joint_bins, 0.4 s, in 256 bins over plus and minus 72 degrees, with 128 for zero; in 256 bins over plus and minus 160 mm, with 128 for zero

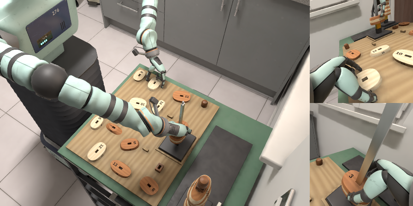R joints 109 24 -134 59 12 15 153, 657 2 124, -13 44 -89, 96 27 -1, 35, tips 14 7 105, 13 71 105, 5 38 53. L joints 34 73 -62 124 27 -42 109, 418 204 24, 2 -46 -89, -100 -3 0, 43, tips 13 -1 105, 13 -77 105, 5 -36 62. Torso joints 227. Base. Camera 856 -448 983, -32 48 -82, 83 55 -1

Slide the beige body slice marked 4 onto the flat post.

128 128 128 128 128 128 128 122 128 119 128 128 137 128 128 127 129 128 128 128 128 128 128 128 106 128 126 128 128 132 128 128 128 128 128 128 128 128
